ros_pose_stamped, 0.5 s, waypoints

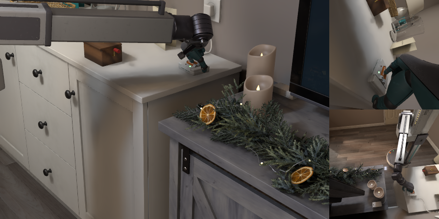R 201 852 35, -1 47 -88, -99 14 9, 36, tips 15 10 122, 14 86 122, 6 36 87, -8 32 78, -18 32 70. Camera 1460 -315 698, -70 57 -44, 63 78 1
pose: {position: {x: 0.2009, y: 0.8519, z: 0.0350}, orientation: {x: -0.626, y: 0.741, z: 0.191, w: 0.153}}
gripper: {position: 0.0357}
thumb: {thumb_x: 0.0153, thumb_y: 0.0104, thumb_z: 0.1219}
index: {index_x: 0.0143, index_y: 0.0858, index_z: 0.1225}
middle: {middle_x: 0.0063, middle_y: 0.0365, middle_z: 0.0870}
ring: {ring_x: -0.0082, ring_y: 0.0319, ring_z: 0.0780}
little: {little_x: -0.0179, little_y: 0.0324, little_z: 0.0701}

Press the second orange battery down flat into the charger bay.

pose: {position: {x: 0.2007, y: 0.8514, z: 0.0261}, orientation: {x: -0.626, y: 0.741, z: 0.188, w: 0.154}}
gripper: {position: 0.0341}
thumb: {thumb_x: 0.0154, thumb_y: 0.0099, thumb_z: 0.1219}
index: {index_x: 0.0167, index_y: 0.0831, index_z: 0.1231}
middle: {middle_x: 0.0061, middle_y: 0.0368, middle_z: 0.0871}
ring: {ring_x: -0.0082, ring_y: 0.0313, ring_z: 0.0769}
little: {little_x: -0.0177, little_y: 0.0324, little_z: 0.0705}
